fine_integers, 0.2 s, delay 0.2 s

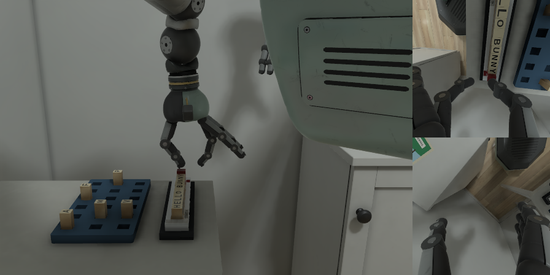R 412 -477 246, 0 0 -100, 0 100 0, 126, tips 0 -75 145, 23 74 147, 0 74 147, -23 74 147. L 442 -138 75, -7 -5 -100, 77 64 -8, 24, tips 0 22 145, 23 -102 129, 0 -21 146, -23 -103 129. Base. Camera -24 403 325, 59 -76 -27, -78 -62 1
41233,-47739,24572,6,-31397,-33,12610,0,-7531,14509,2303,7364,14673,0,7365,14673,-2303,7365,14673,44160,-13814,7494,-13201,-28060,1145,2449,0,2159,14516,2303,-10249,12908,0,-2060,14644,-2303,-10314,12854,0,0,0

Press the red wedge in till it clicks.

41239,-47715,24580,5,-31390,-25,12610,0,-7528,14510,2303,7360,14675,0,7360,14675,-2303,7360,14675,44148,-13861,6740,-13200,-28061,1145,2519,0,2205,14509,2303,-10238,12919,0,-2074,14638,-2303,-10361,12892,-5,-11,-3
